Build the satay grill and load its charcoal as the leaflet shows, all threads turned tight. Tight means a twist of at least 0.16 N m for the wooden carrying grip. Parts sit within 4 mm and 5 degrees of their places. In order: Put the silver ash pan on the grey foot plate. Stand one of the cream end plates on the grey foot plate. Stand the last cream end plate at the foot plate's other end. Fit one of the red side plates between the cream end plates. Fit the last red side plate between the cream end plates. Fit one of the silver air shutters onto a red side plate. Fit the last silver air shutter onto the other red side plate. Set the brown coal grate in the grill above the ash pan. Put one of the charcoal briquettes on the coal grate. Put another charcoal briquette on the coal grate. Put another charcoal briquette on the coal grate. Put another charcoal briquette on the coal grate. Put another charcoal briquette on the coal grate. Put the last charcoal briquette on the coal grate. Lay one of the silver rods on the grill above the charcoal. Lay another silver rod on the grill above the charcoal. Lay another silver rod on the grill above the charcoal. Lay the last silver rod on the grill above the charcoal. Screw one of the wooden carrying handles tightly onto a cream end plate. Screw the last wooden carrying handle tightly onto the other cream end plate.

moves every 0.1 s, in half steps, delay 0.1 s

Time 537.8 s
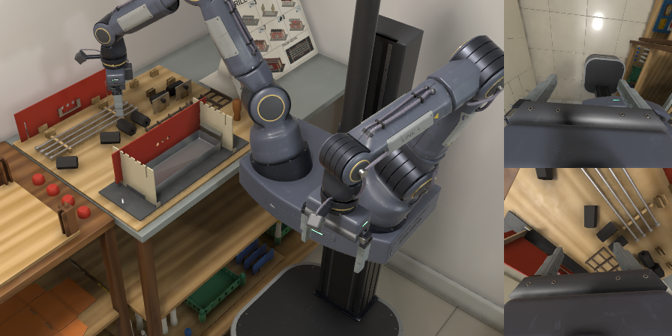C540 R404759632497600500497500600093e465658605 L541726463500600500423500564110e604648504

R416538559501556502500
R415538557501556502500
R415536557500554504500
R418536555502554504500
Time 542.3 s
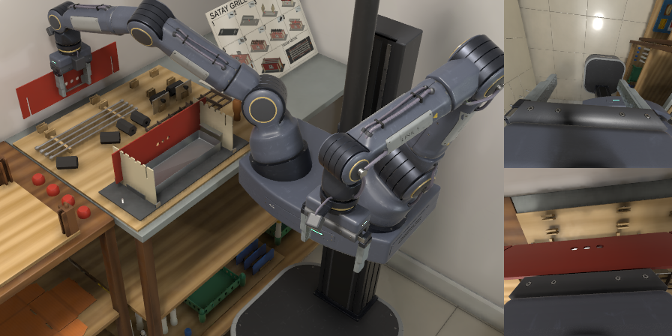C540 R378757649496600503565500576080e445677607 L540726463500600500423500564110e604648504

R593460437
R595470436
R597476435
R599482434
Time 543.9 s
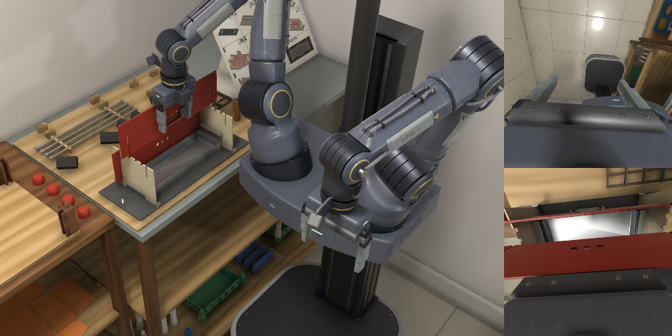C540 R457750595495600503564501576080e515653633 L541726463500600500423500564110e604648504

R550496466
R525494483
hold
hold
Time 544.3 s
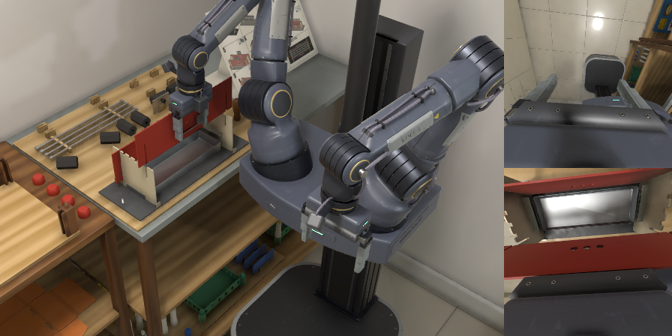C540 R464750590496600503564500577080e517654635 L541726463500600500423500564110e604648504

hold
hold
R500512500
R502530499
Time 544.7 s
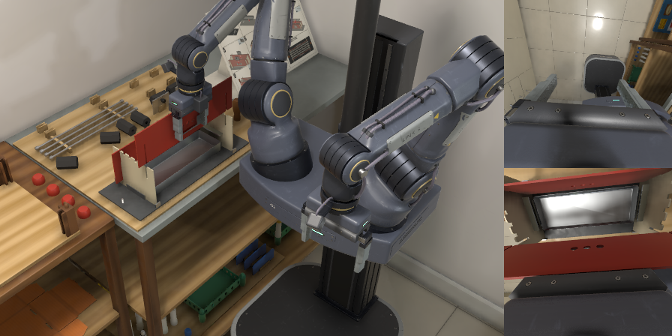C540 R463751590496600503564500577080e516653634 L541726463500600500423500564110e604648504

R502540499503502501500
R502538499
R501536502
R501536502
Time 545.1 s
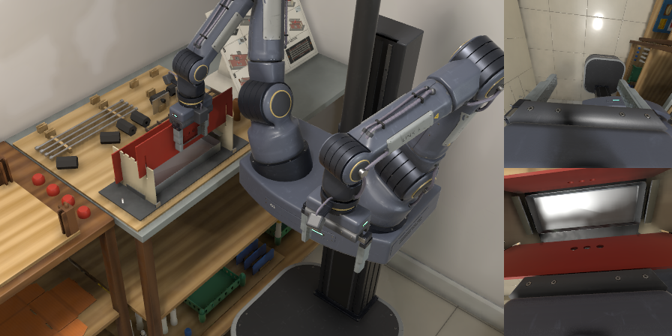C540 R463761590496600503565500576080e509650627 L541726463500600500423500564110e604648504

R503536501
R503536501
R501538502
R501540502
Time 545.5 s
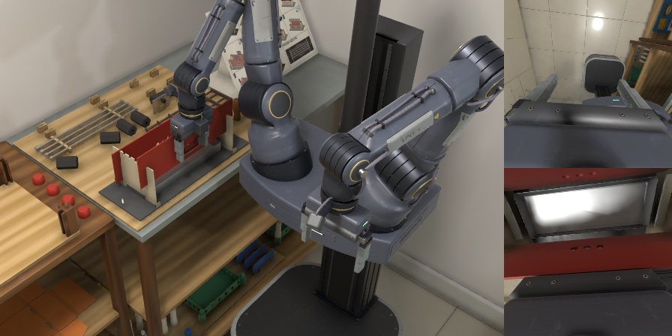C540 R463770590496600503565500576080e500648620 L541726463500600500423500564110e604648504

R501540502500500500500
R503534501
R503520501
hold
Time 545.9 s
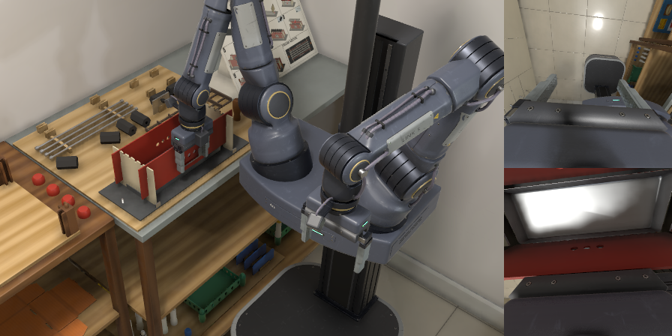C540 R463778590496600503565500576080e489648612 L540726463500600500423500564110e604648504

hold
hold
R501500502500500500510
hold
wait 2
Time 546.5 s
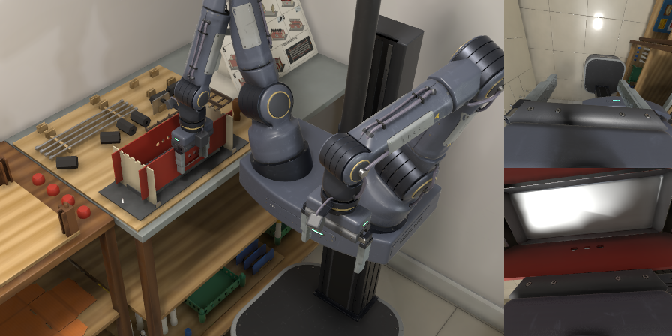C540 R463778590496600503565500576080e489648611 L541726463500600500423500564110e604648504

hold
hold
R503500501
hold
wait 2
